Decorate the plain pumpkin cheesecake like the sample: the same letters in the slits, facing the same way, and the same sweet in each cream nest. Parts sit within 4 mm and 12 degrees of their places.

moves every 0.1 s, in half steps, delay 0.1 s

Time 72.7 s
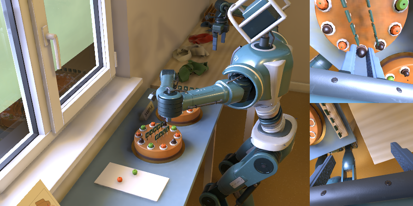C531 R585693724500600500550500586110e653662743 L514734607500600499464500593021e512668531

L556500596
L557500593
L561500592
L561500592
L561500592e502492618
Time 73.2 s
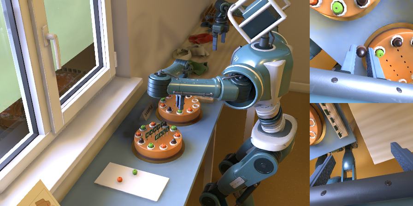C531 R585693724500600500550500586110e653662743 L529734633500600500464500593021e503666562

L562500589
L565502586
L564510584
L554536571
L541558554
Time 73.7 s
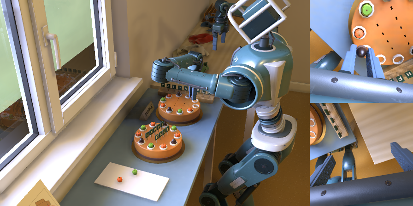C531 R585693724500600500550500586110e653663743 L546736657499600500464500593021e506666593

L522560528
L508544510
L501524502
hold
hold
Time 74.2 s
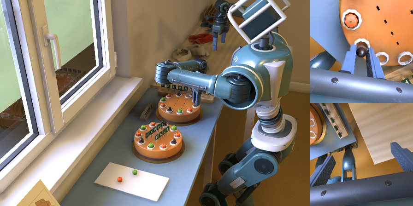C531 R585693724500600500550500586110e653663743 L551748662500600500464500593021e510674603

hold
L498506501
L498514501
L500514500
L500508500
L500504500
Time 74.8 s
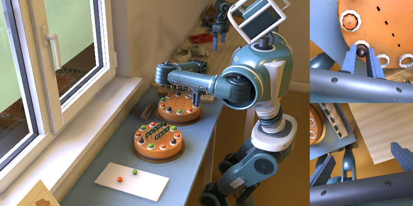C531 R585693724500600500550500586110e653663743 L550750662500600500464500593021e510675603

L500502500499500498510
hold
L500500500500500500500
hold
hold
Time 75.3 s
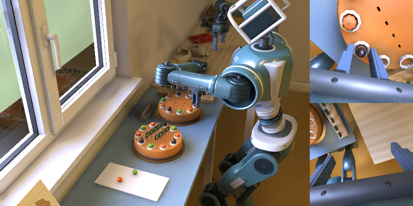C531 R585693724500600500550500586110e653663743 L550750662500600500464500593031e510675603

hold
L499482498
L494462491500500500503
L481444473
L466438453
L451450433500496500500
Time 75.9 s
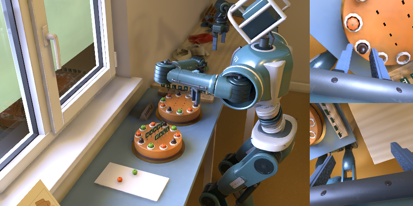C531 R585693724500600500550500586110e653663743 L549743660500600500464500593034e508671599

L444468419500494500500
L439486413500492500500e480486392
L436496411498492501500e487488389
L435500410498494501500e497494385
L435502410499494498500
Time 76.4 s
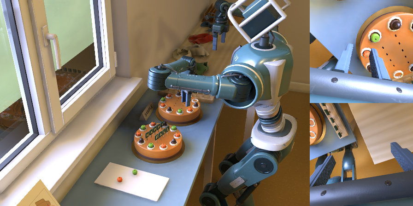C531 R585693724500600500550500586110e653662743 L534735639500600500459499591034e502665573

L437500413500492500500
L436500411498492501500
L435500410498492501500
L435500410498492501500
L438500411500494500500e545502408
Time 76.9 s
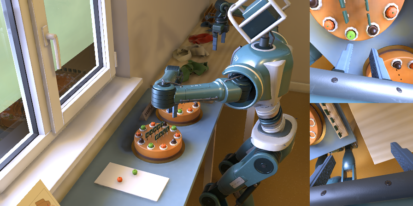C531 R585693724500600500550500586110e653662743 L516735614500600500453500588034e507667541

L435500410500494500500
L436500411498492501500
L436500411498492501500
L436500411498492501500
L436500411500492500500
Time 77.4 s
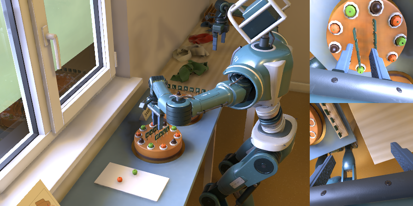C531 R585693724500600500550500586110e653662743 L500735590500600500447500585034e520670519

L435500410500492500500
L436498411499494503500
L436498411499494503500
L438500411498492501500
L438502411498492501500
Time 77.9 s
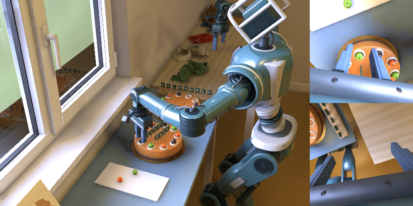C531 R585693724500600500550500586110e653662743 L482735566500600500442500581034e530673509

L437506413500492500500
L440522416500492500500
L446544425498494501500
L457566442499494503500e485500510
L472580464e482502514
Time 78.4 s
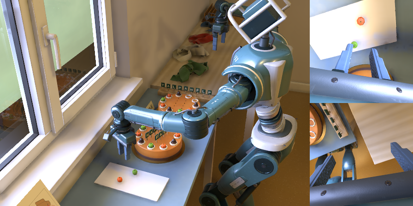C531 R585693724500600500550500586110e653662743 L467740543501600500436500577034e531674508

L487570484e482504514
L496550495
L498524501
L500508500500498500500
hold
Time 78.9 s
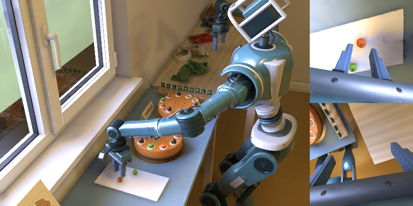C531 R585693724500600500550500586110e653662743 L463755537500600500435500576034e528675511

hold
hold
L497516499
L497534497
L499538496
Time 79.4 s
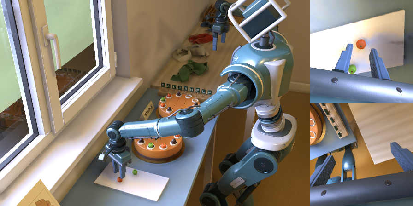C531 R585693724500600500550500586110e653662743 L463758537500600500434500576034e528675511

L499530498
L500516500
hold
hold
L500500500500500500485
hold
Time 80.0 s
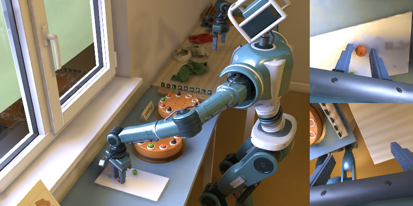C531 R585693724500600500550500586110e653662743 L462763537500600500434500576034e526677513

hold
hold
L500496500
L500480500500500500497
L501458502
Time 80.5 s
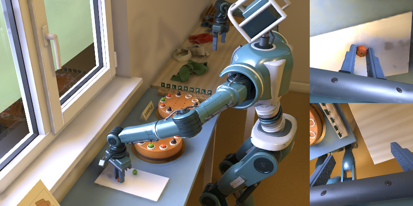C531 R585693724500600500550500586110e653662743 L462763537500600500434500576021e526676513

L505430507
L510408515
L523406536
L537418554
L549440573
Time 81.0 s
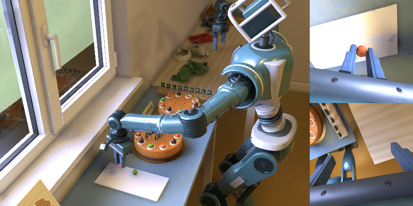C531 R585693724500600500550500586110e653662743 L465744541500600500434500575021e531674509

L555462588
L560482595
L560492596
Re499500498 L562500594e474490521
L562502596
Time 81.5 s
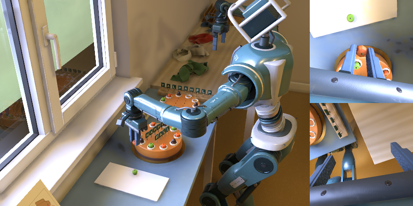C531 R585693724500600500550500586110e653662743 L481734566499600500434500575021e529672511

L560500596
L560502596
L563502597
L563500597e451480565
L560500596e450478574
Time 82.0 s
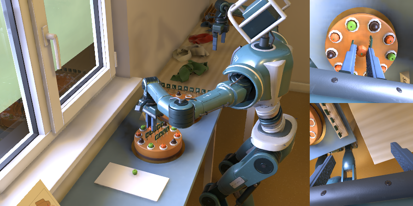C531 R585693724500600500550500586110e653662743 L496734590499600500434500576021e520670520

L560498595
L562500596
L562500596
L560500596
L560500596
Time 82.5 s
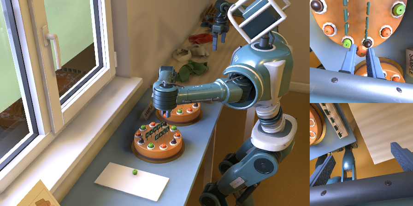C531 R585693724500600500550500586110e653662743 L514734618499600500434500576021e505666549

L560500596e480492611
L562500594e491494616
L562500596e499494615
L562500594e508496611
L560500596
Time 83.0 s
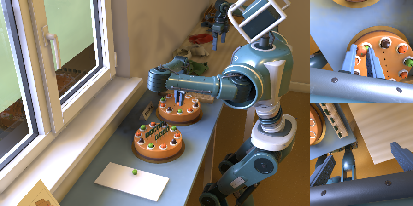C531 R585693724500600500550500586110e653662743 L529734642499600500434500575021e503664574

L560500595
L562502596
L561510592
L551536579501502497500
L537558560
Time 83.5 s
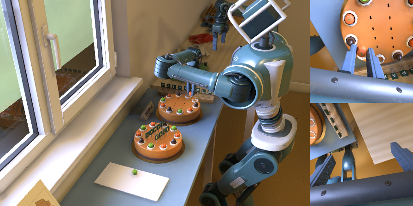C531 R585693724500600500550500586110e653662743 L545735668499600500434500575021e510666604

L521560535
L505546513
L498526501
hold
L500500500
